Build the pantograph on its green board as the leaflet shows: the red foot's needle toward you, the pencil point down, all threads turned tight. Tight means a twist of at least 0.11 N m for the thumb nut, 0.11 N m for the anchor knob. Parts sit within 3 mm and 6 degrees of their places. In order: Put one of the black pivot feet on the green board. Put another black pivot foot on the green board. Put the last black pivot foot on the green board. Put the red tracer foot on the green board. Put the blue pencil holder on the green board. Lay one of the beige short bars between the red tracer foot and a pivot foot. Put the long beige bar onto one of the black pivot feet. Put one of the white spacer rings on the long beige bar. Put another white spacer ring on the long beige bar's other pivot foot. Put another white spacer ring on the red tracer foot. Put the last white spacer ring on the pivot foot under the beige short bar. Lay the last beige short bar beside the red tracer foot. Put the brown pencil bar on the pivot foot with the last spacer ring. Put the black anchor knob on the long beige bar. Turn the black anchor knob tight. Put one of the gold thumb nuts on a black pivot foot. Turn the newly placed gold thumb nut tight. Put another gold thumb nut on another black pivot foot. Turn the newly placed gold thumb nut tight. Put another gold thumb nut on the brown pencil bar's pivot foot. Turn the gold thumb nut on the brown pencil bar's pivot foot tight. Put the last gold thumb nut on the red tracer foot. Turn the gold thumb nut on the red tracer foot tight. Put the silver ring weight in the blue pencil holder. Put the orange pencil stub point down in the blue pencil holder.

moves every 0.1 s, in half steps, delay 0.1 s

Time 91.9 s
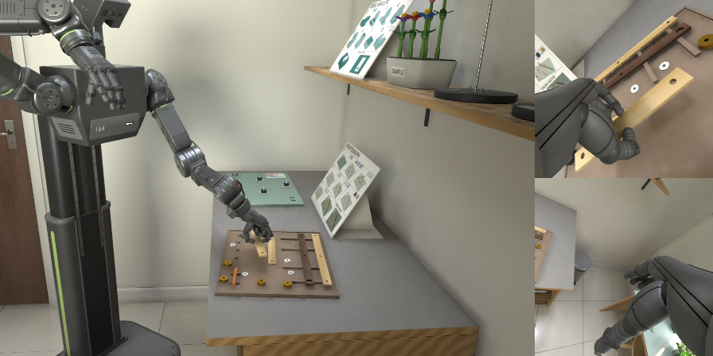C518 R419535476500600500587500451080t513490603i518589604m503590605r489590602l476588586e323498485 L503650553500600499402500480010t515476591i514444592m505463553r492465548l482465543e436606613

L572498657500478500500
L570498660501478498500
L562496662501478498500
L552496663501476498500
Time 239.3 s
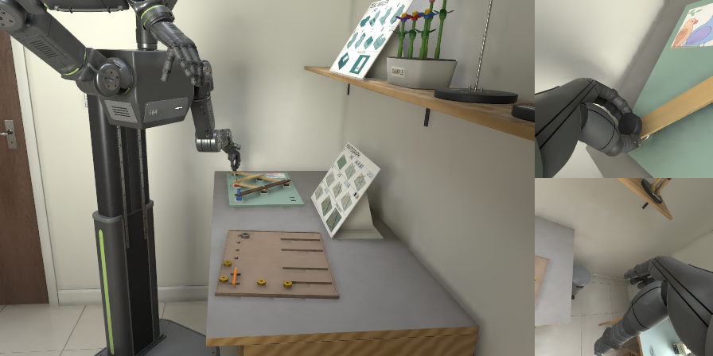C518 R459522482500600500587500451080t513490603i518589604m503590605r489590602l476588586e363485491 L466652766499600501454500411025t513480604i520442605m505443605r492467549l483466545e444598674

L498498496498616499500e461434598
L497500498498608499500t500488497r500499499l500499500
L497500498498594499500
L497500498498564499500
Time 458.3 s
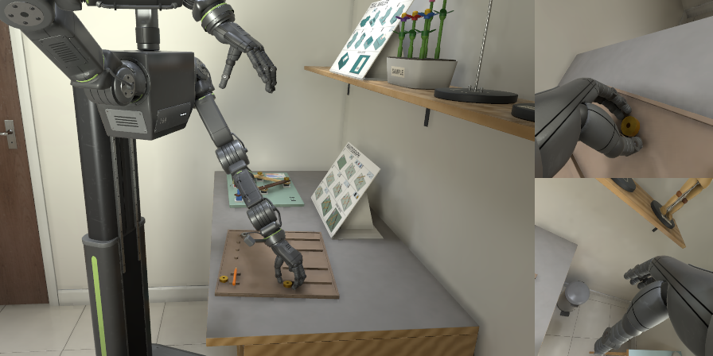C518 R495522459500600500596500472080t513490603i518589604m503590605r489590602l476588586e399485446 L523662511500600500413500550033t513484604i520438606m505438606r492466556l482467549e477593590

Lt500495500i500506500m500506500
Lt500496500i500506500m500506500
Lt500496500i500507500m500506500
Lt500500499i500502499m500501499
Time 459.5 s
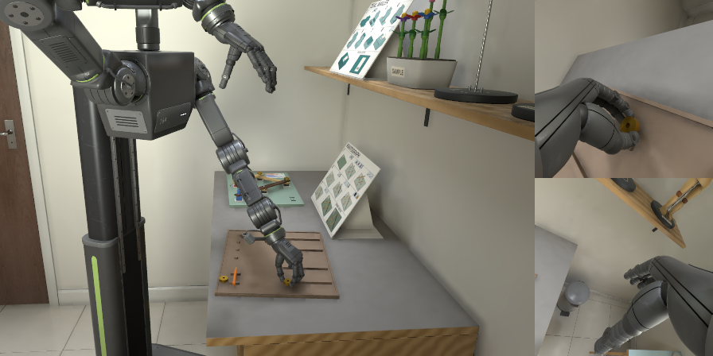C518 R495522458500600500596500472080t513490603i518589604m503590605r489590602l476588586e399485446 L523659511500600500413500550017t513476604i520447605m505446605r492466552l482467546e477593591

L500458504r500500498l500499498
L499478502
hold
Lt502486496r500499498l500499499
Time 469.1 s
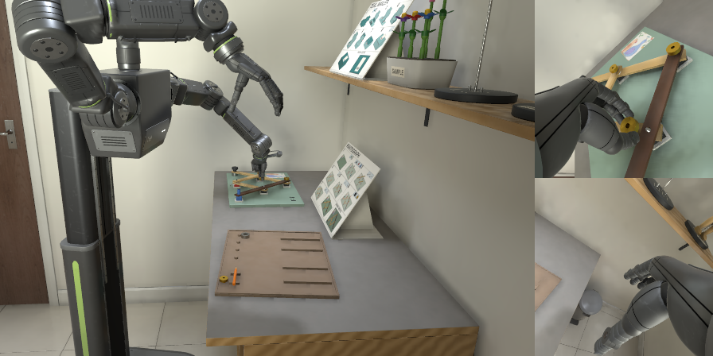C518 R498536475500600500600500490080t513490603i518589604m503590605r489590602l476588586e407499444 L502642700503600502512501401017t513477604i519447606m505446605r491464547l481465542e442552684

L496412500
L497436498
L498468499
hold
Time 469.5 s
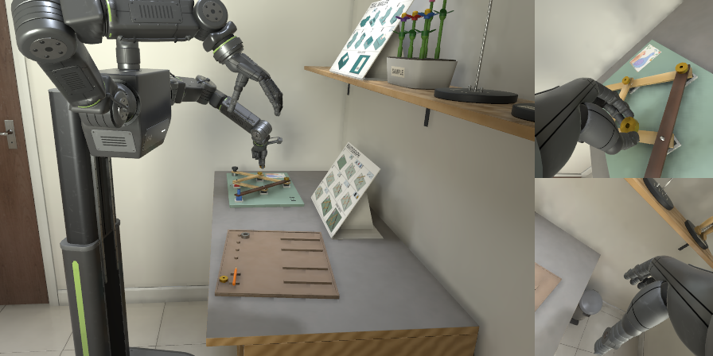C518 R498536475500600500600500490080t513490603i518589604m503590605r489590602l476588586e407499444 L501629701503600502512501401017t513477604i519447606m505446605r491464547l481465542e437548686

L500498500
hold
hold
L497506498
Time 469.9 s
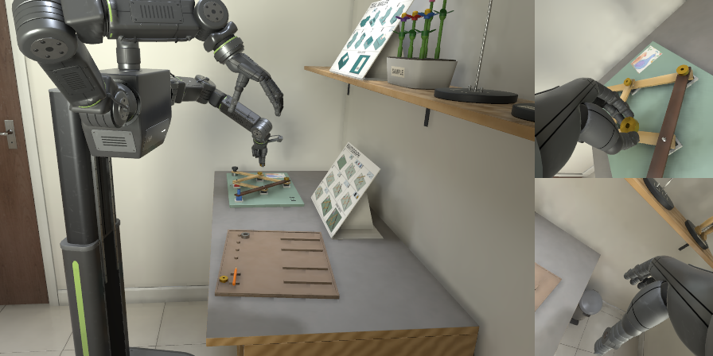C518 R498536475500600500600500490080t513490603i518589604m503590605r489590602l476588586e407499444 L502629701503600502512501401017t513477604i519447606m505446605r491464547l481465542e437548686

L497524498e516502496
L498540499e528500491
L500540500e527498490
L499528502e523496493
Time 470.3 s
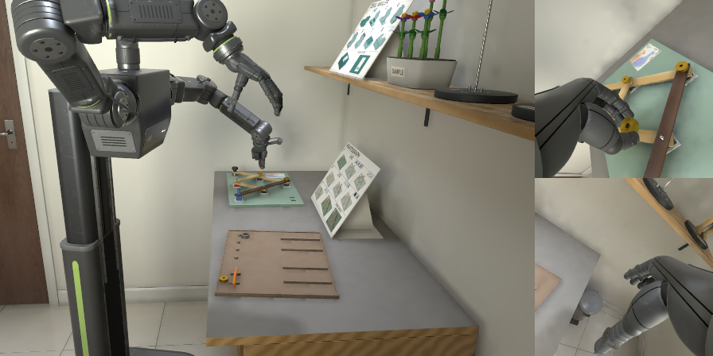C518 R498536475500600500600500490080t513490603i518589604m503590605r489590602l476588586e407499444 L501632700503600501512501401017t513477604i519447606m505446605r491464547l481465542e439548685

Le515500495
hold
hold
L497498501
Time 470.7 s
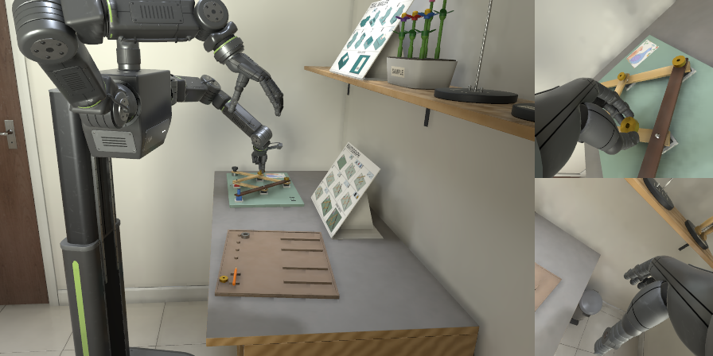C518 R498536475500600500600500490080t513490603i518589604m503590605r489590602l476588586e407499444 L501636701503600502512501401017t513477604i519447606m505446605r491464547l481465542e442548684

hold
L498508499
L498528499
L497550498
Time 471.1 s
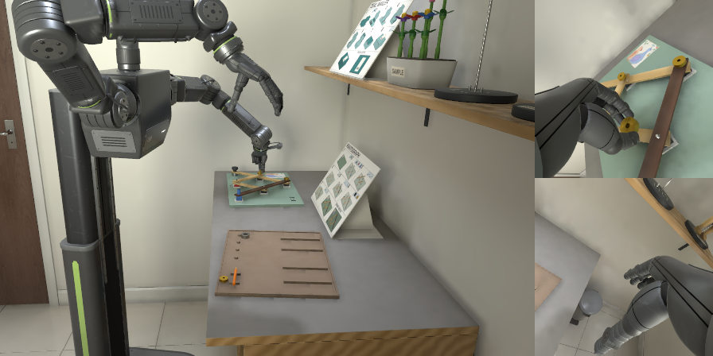C518 R498536475500600500600500490080t513490603i518589604m503590605r489590602l476588586e407499444 L502636701503600502512501401017t513477604i519447606m505446605r491464547l481465542e442548684

L497562501499500502500
L497558501
L497536501
hold
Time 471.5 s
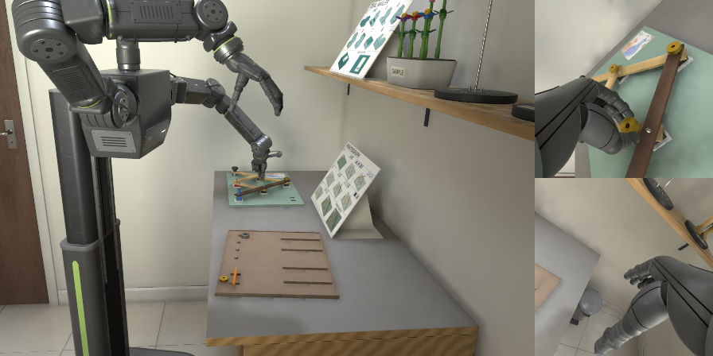C518 R498536475500600500600500490080t513490603i518589604m503590605r489590602l476588586e407499444 L501648701502600501512501401017t513477604i519447606m505446605r491464547l481465542e448552681

L497500498
hold
hold
L508500498
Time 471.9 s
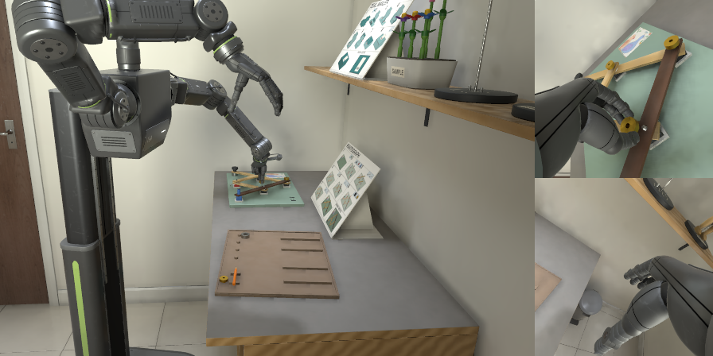C518 R498536475500600500600500490080t513490603i518589604m503590605r489590602l476588586e407499444 L501648701502600501512501401017t513477604i519447606m505446605r491464547l481465542e448553681

L516504496
L516510496502500501500
L509514496
hold
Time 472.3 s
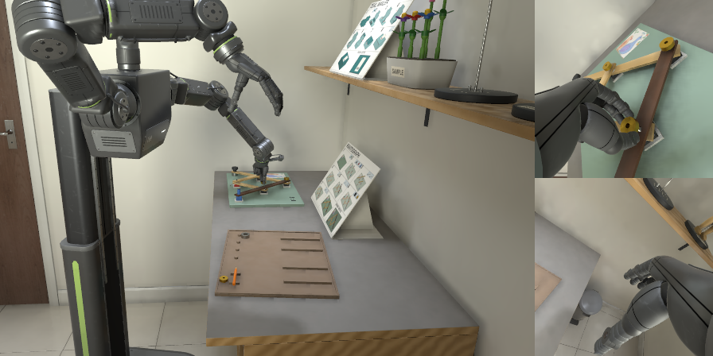C518 R498536475500600500600500490080t513490603i518589604m503590605r489590602l476588586e407499444 L504649701502600501512501401017t513477604i519447606m505446605r491464547l481465542e451554680

L498504499
hold
hold
hold
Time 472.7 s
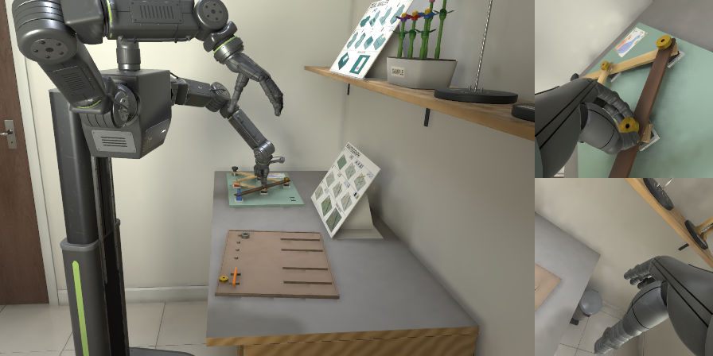C518 R498536475500600500600500490080t513490603i518589604m503590605r489590602l476588586e407499444 L504651701502600502512502401017t513477604i519448606m505446605r491464547l481465542e452555679

L497498498500522500500
L497498498500544500500
L497498498500566500500
L497498498498578499500
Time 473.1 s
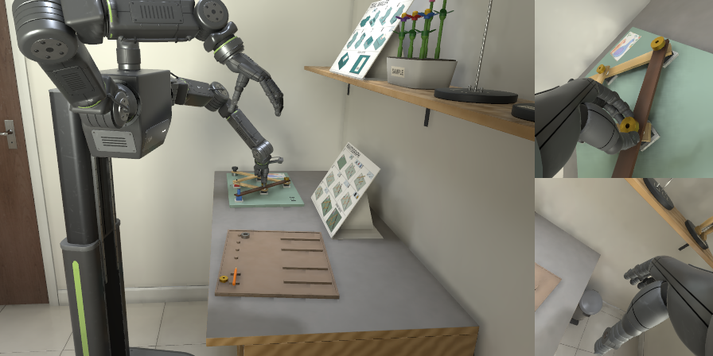C518 R498536475500600500600500490080t513490603i518589604m503590605r489590602l476588586e407499444 L504651701502600502501502400017t513477604i519448606m505446605r491464547l481465542e450554680

L497498498498584499500
L497498498501586498500t499487496i500507497m500507497
L497498498501586498500
L497498498500586500500
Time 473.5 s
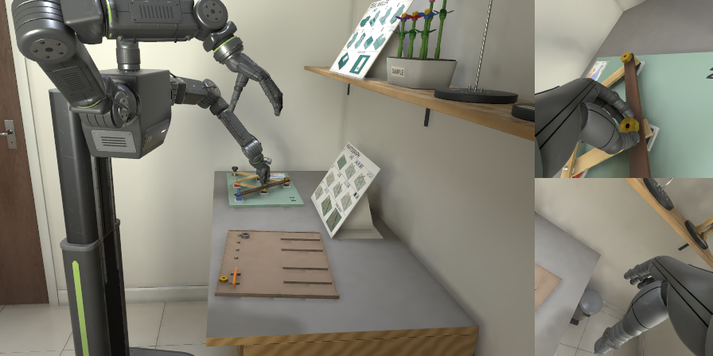C518 R498536475500600500600500490080t513490603i518589604m503590605r489590602l476588586e407499444 L504651700502600500453501412017t513477604i520448606m505446605r491464547l481465542e441552684

L494498499498586499500
L494496499498586499500
L496496500500586500500
L497496501500586500500
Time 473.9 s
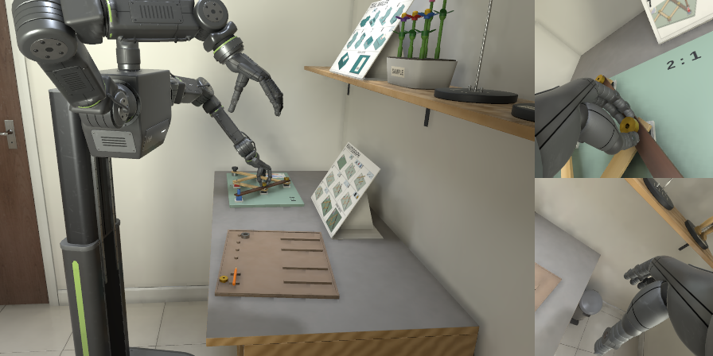C518 R498536475500600500600500490080t513490603i518589604m503590605r489590602l476588586e407499444 L504651700502600499411502454016t512477604i521448605m505446605r491464547l481465542e433550687

L497498501500584500500
L498498499498584499500
L497498498498584499500
L497496498498586499500
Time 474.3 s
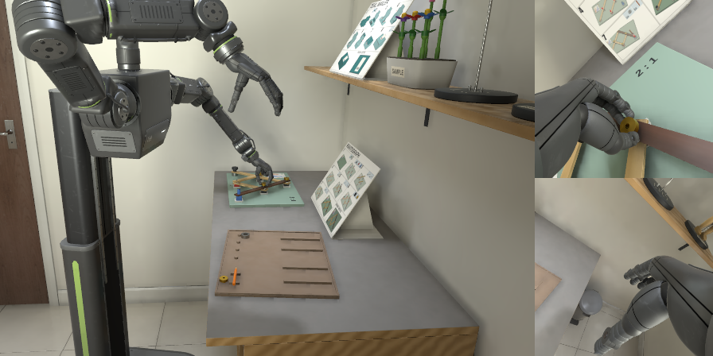C518 R498536475500600500600500490080t513490603i518589604m503590605r489590602l476588586e407499444 L504651700501600498400501498016t512477604i521448605m505446605r491464547l481465542e434551686

L497496498500586500500t501486496
L497498498500584500500
L497498498500578500500
L497498498500570500500
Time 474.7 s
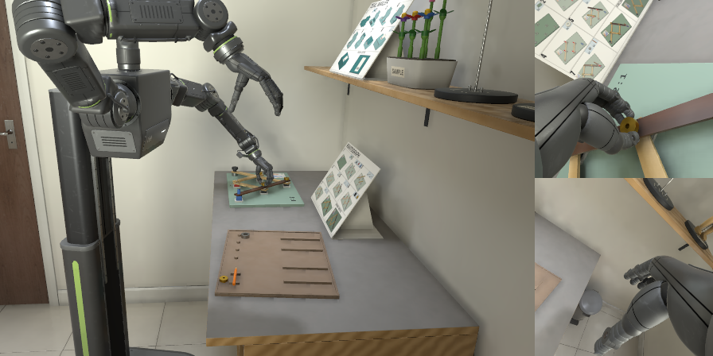C518 R498536475500600500600500490080t513490603i518589604m503590605r489590602l476588586e407499444 L503651701500600498416502555016t513477604i521448605m505447605r491464547l481465542e444559682

L498498496500546500500
hold
hold
hold
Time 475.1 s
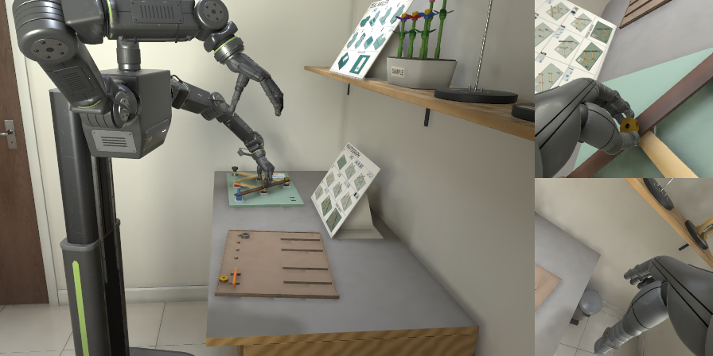C518 R498536475500600500600500490080t513490603i518589604m503590605r489590602l476588586e407499444 L504651700500600498433502574016t513477604i521448605m505447605r491464547l481465542e449564678

L498496499499500502500
hold
hold
hold
